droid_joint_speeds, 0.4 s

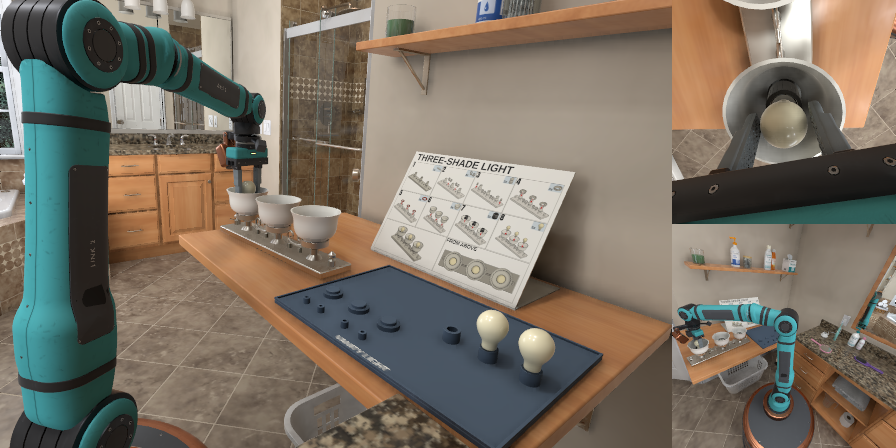R joints -61 2 101 0 78 -64, 362 533 934, 0 0 -100, -82 -57 0, 53. Base. Camera 299 -630 1156, 26 93 -26, 96 -26 5

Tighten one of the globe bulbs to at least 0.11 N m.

[0.00, 0.00, 0.00, 0.00, 0.00, -1.28, 0.52, 0.000, 0.000, 0.000]
